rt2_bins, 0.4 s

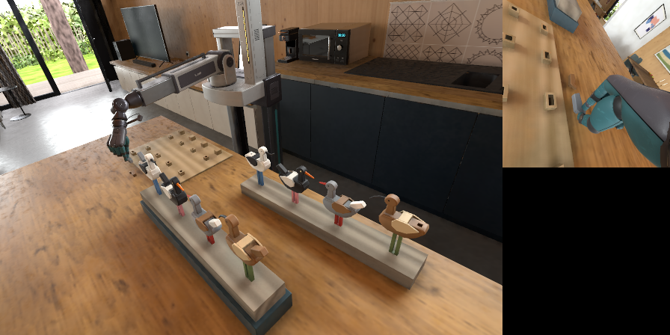R 772 109 965, 6 -1 -100, 72 69 4, 0, tips 16 40 122, 16 60 122, 6 33 77, -8 29 69, -17 30 61. Base. Camera 1129 1298 1541, -58 -61 -54, -67 73 -11

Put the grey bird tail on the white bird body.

0 111 151 142 128 128 81 255 128 128 128 128 128 128 128 128 128 128 128 128 128 128 128 128 128 128
